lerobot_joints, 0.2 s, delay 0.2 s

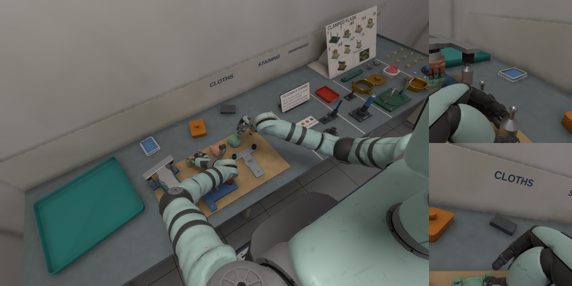R joints 29 20 -33 90 25 -78 106, 550 -115 105, 25 40 -88, 86 -52 0, 5, tips 13 27 104, 13 52 105, 6 37 62. L joints 59 19 -97 70 32 -94 -144, 558 88 54, 75 -28 -59, -35 -94 0, 19, tips 13 -24 105, 20 -55 106, 6 -55 105. Torso joints 395. Base. Camera 63 234 827, 54 -25 -80, -50 -86 -8
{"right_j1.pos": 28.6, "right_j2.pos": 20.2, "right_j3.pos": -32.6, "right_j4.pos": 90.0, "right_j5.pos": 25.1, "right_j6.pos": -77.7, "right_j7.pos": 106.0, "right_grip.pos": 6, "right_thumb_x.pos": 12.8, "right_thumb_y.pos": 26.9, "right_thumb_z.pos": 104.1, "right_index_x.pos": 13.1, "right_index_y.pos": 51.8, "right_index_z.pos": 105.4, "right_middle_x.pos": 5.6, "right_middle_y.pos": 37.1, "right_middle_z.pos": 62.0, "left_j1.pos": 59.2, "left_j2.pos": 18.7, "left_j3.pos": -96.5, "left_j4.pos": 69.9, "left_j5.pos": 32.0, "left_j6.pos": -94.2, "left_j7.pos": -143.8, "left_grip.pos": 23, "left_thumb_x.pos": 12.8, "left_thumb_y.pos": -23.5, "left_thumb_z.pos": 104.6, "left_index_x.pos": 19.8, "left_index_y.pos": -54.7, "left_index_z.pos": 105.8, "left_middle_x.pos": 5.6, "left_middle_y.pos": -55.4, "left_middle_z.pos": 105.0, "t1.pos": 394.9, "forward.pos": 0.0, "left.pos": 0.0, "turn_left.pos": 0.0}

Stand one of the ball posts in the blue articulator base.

{"right_j1.pos": 28.6, "right_j2.pos": 20.2, "right_j3.pos": -32.6, "right_j4.pos": 90.0, "right_j5.pos": 25.1, "right_j6.pos": -77.7, "right_j7.pos": 105.9, "right_grip.pos": 6, "right_thumb_x.pos": 12.4, "right_thumb_y.pos": 27.0, "right_thumb_z.pos": 104.1, "right_index_x.pos": 13.2, "right_index_y.pos": 52.3, "right_index_z.pos": 105.6, "right_middle_x.pos": 5.6, "right_middle_y.pos": 37.1, "right_middle_z.pos": 62.0, "left_j1.pos": 59.3, "left_j2.pos": 18.8, "left_j3.pos": -96.4, "left_j4.pos": 70.0, "left_j5.pos": 32.2, "left_j6.pos": -94.2, "left_j7.pos": -143.9, "left_grip.pos": 3, "left_thumb_x.pos": 13.8, "left_thumb_y.pos": -36.0, "left_thumb_z.pos": 100.8, "left_index_x.pos": 18.8, "left_index_y.pos": -47.4, "left_index_z.pos": 103.7, "left_middle_x.pos": 5.6, "left_middle_y.pos": -50.6, "left_middle_z.pos": 103.3, "t1.pos": 394.9, "forward.pos": 0.2, "left.pos": 0.1, "turn_left.pos": 0.0}
